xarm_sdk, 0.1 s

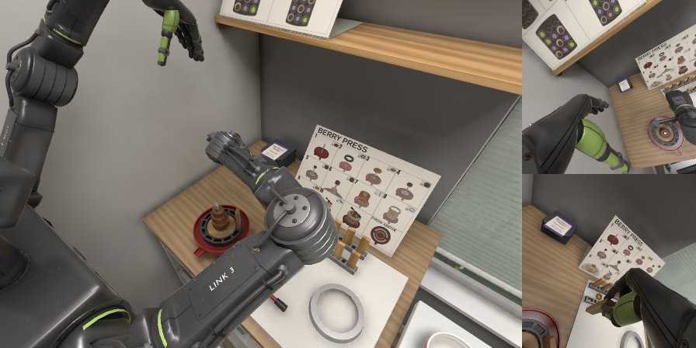R 537 -103 1094, -1 -9 -100, 95 -32 2, 0, tips 15 36 124, 16 56 125, 7 45 63, -10 42 56, -22 41 51. L 500 93 1439, -22 -3 -97, -97 -9 23, 96, tips 15 12 123, 21 -106 124, 4 -106 125, -13 -107 122, -28 -104 102. Base. Camera 107 -417 1651, 58 43 -69, 58 -81 -2
right.set_servo_cartesian([536.7, -102.7, 1094.0, 178.7, 4.9, 71.0])
right.set_gripper_position(0)
right.move_thumb(14.9, 36.0, 123.9)
right.move_index(16.3, 56.0, 125.5)
right.move_middle(6.7, 44.7, 62.6)
right.move_ring(-10.4, 42.0, 56.4)
right.move_little(-21.8, 41.5, 50.9)
left.set_servo_cartesian([499.8, 93.1, 1439.5, 167.0, -0.7, -84.8])
left.set_gripper_position(850)
left.move_thumb(15.1, 12.0, 123.1)
left.move_index(21.1, -105.6, 124.2)
left.move_middle(4.0, -106.2, 125.3)
left.move_ring(-12.5, -106.9, 121.5)
left.move_little(-28.1, -104.4, 102.2)
base.move(0.0, 0.0, 0.0)

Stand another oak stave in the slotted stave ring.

right.set_servo_cartesian([518.2, -64.5, 1128.9, 179.2, 4.7, 67.0])
right.set_gripper_position(3)
right.move_thumb(16.1, 46.5, 120.4)
right.move_index(18.0, 45.1, 121.7)
right.move_middle(6.7, 44.7, 62.4)
right.move_ring(-10.7, 42.3, 56.0)
right.move_little(-21.2, 40.6, 51.6)
left.set_servo_cartesian([499.3, 93.1, 1439.5, 167.0, -0.7, -84.8])
base.move(0.0, -0.1, 0.0)
